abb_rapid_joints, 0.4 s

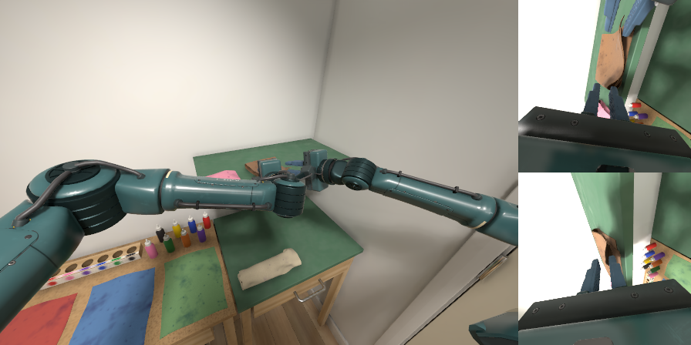R joints 68 68 -69 113 49 -26 -49, 582 -221 1195, 83 46 -30, -31 -6 -95, 17. L joints 96 -6 -99 89 26 -91 13, 550 -119 1198, 95 1 -33, -32 -5 -94, 18. Torso joints 510. Base. Head -12 30. Camera 118 -19 1463, 85 -18 -50, -21 -98 0
T_ROB_R: MoveAbsJ [68.2,67.7,-69.2,112.9,49.4,-25.5,-49.4], vmax, fine, tool0;
T_ROB_R: g_MoveTo 17.4;
T_ROB_L: MoveAbsJ [96.0,-6.4,-99.2,88.6,25.8,-91.3,13.5], vmax, fine, tool0;
T_ROB_L: g_MoveTo 17.8;
Set_torso [510.4];
Set_base [0.0,0.0,0.0];
Set_head [-12.0,30.1];

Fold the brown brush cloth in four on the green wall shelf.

T_ROB_R: MoveAbsJ [69.9,71.5,-69.0,116.7,53.3,-27.7,-49.9], vmax, fine, tool0;
T_ROB_R: g_MoveTo 20.4;
T_ROB_L: MoveAbsJ [97.6,-5.7,-97.5,93.0,28.1,-94.0,14.0], vmax, fine, tool0;
Set_torso [506.4];
Set_head [-12.0,30.2];
